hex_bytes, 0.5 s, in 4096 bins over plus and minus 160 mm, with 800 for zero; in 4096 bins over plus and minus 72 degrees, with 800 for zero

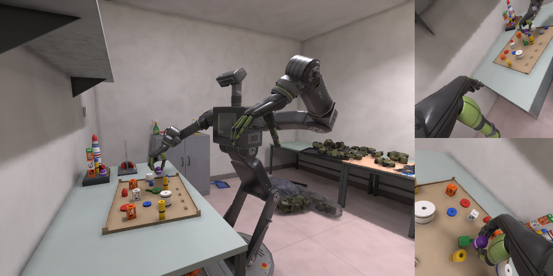R -275 326 1004, 0 100 -1, -85 0 -52, 22, tips 14 27 124, 23 64 126, 6 62 125, -10 43 56, -22 42 51. L 138 95 527, -1 100 0, 100 1 -7, 96, tips 15 12 123, 21 -106 124, 4 -106 125, -13 -107 122, -28 -104 102. Base. Camera 459, 0 15 99, 100 0 0

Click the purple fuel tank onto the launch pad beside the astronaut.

25B8CF8AB8067FD780ED8800800800800800800800800800800800800800800800800800800800800800000800800800800800800800800800800800800800800800800800800
